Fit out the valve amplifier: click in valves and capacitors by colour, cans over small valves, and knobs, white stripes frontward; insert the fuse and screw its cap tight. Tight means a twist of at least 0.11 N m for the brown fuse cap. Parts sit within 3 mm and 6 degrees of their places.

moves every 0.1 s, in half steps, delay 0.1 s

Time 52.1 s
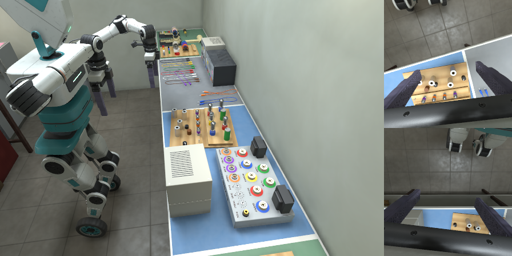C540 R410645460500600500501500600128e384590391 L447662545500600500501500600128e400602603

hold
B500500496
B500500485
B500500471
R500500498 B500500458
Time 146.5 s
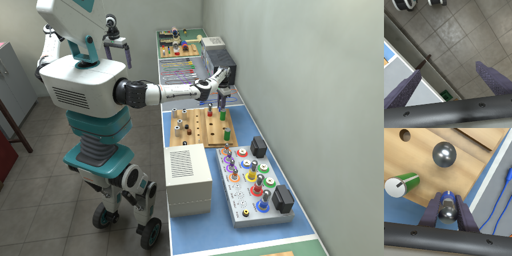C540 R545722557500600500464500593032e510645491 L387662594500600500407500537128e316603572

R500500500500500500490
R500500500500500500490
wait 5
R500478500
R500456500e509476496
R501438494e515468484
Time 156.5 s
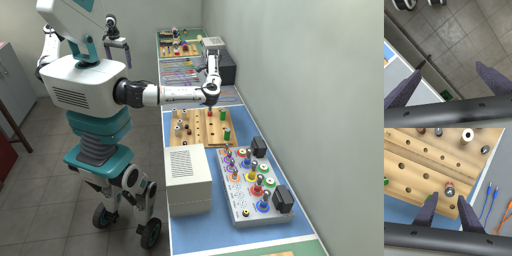C540 R527693545500600500472500596045e519638471 L387662594500600501407500537128e316602572

R500526500
R500508500
R500500500500498500500
hold
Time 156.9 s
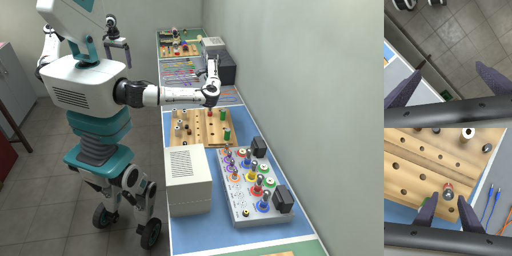C540 R526698545500600500472500596045e518640471 L387662594500600500407500537128e316602572

hold
R500518500
R500538500
R500554500
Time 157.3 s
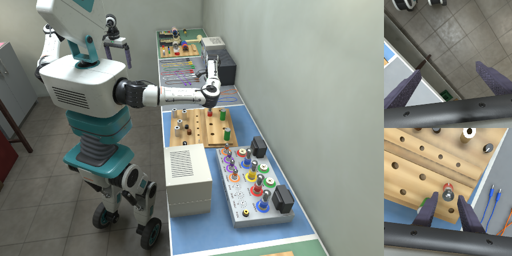C540 R526701545500600500471500596045e518641471 L387662594500600500407500537128e316602572

R500562500
R498566500
R500564500
R500554500
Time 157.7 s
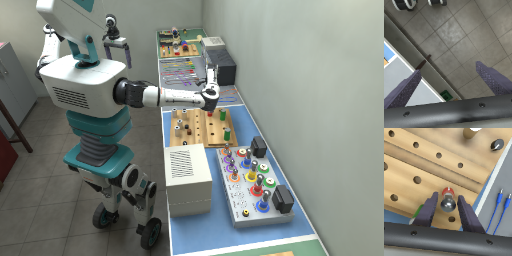C540 R526714545500600500471500596045e517645471 L387662594500600500407500537128e316602572

R500542500
R500522502
R500506500
R500500500
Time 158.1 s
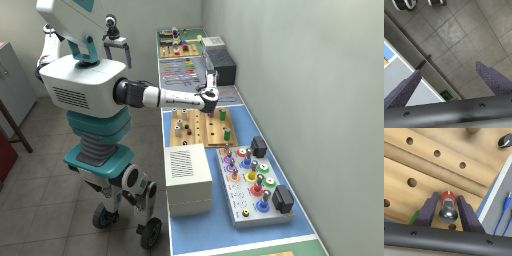C540 R526722545500600500471500596045e516649471 L387662594500600500407500537128e316602572

R500500500500500500460
R500500500500500500460
R500500500500500500460
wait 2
R500500500500500500468
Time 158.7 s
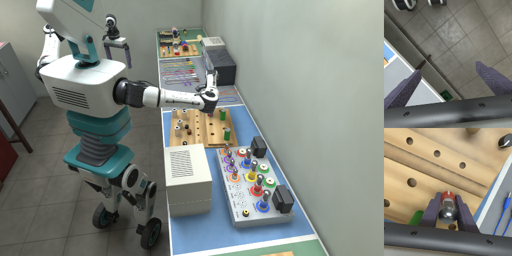C540 R526722545500600500471500596031e516649471 L387662594500600500407500537128e316602572

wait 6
R500478500
R501454498
R505440486
R510436473500502500500e512470473
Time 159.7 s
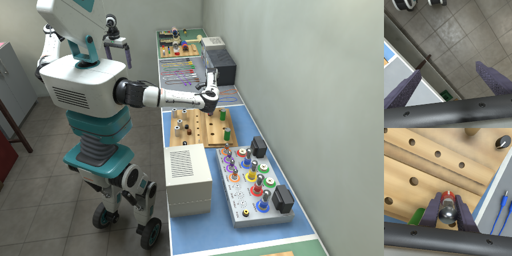C540 R527719545500600500471500596031e517647471 L387662594500600500407500537128e316602572

R519442450500504500500e515464449
R526452428500504500500
R533464412500506502500
R537472403499508502500
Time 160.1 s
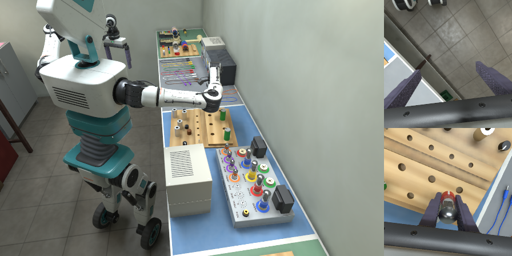C540 R530705535501600501474500596031e520640460 L387662594500600500407500537128e316602572

R538480399498508500500
R538482399498506500500
R537482397498506500500
R538480399500508500500
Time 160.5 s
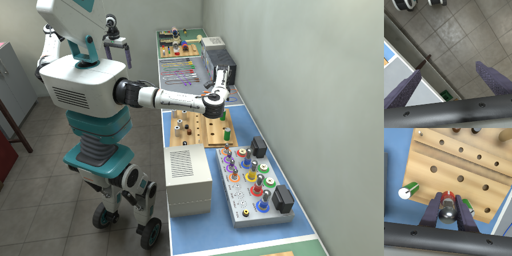C540 R539700513500600500479500598031e520633440 L387662594500600500407500537128e316602572

R538482399500508500500
R538482399498506500500
R540482398498506500500
R540482398500508500500
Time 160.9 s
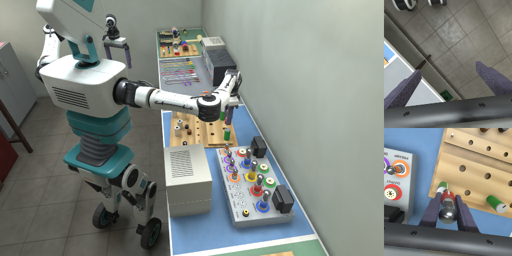C540 R547696491500600500484500599031e514623423 L387662594500600500407500537128e316602572

R537484397500508500500e467474448
R538486399498508500500e470478458
R536498407498506500500e474480467
R532512417498506499500
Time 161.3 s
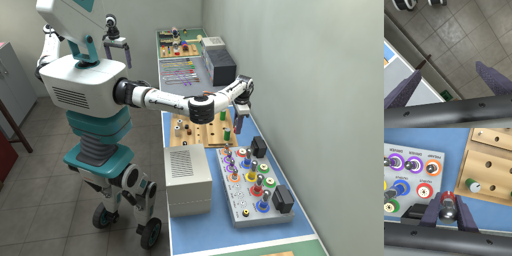C540 R556692469500600501490499599031e507616412 L387662594500600500407500537128e316602572

R524528437
R515542459
R508548482
R503544495
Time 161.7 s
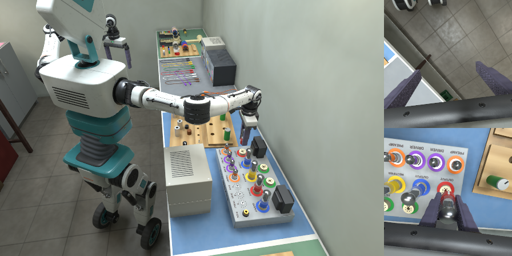C540 R561698454500600500492500600031e504614408 L387662594500600500407500537128e316602572

R500526500500500500500
R500508500
hold
hold
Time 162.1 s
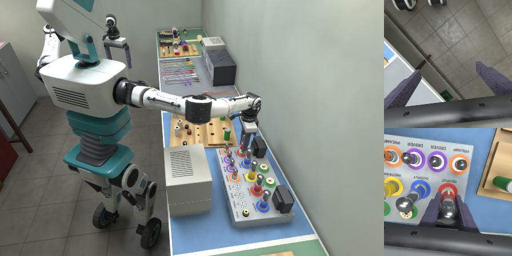C540 R561704454500600500493500600031e505615409 L387662594500600500407500537128e316602572

R500504500500502500500
R500510498
R500512498
R500510500
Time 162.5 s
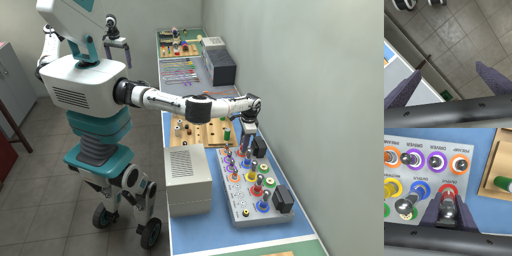C540 R561705453500600500493500600031e505615409 L387662594500600500407500537128e316602572

R500508500
R500508500
hold
hold
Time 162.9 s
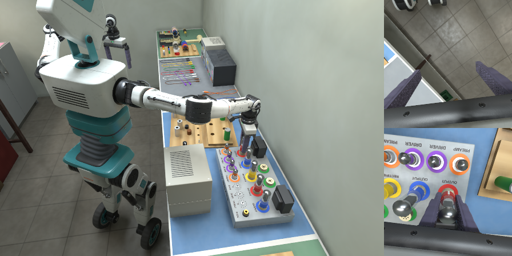C540 R561707454500600500493500600031e505615409 L387662594500600500407500537128e316602572

hold
R500514500
R500524500
R500528500
R500534500
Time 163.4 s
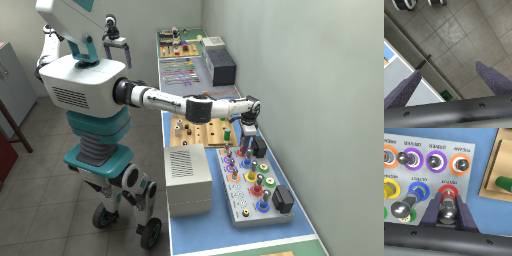C540 R561708454500600500494500600031e506616410 L387662594500600500407500537128e316602572

R500532500
hold
hold
R500512500
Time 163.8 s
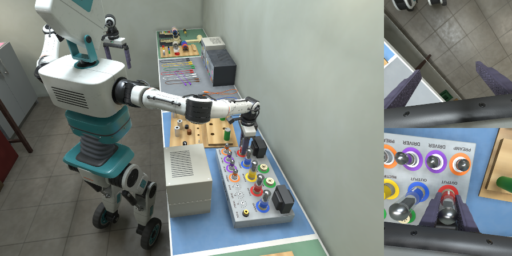C540 R561709454501600500494500600031e506616410 L387662594500600500407500537128e316602572

R500498500
R500496500
hold
hold
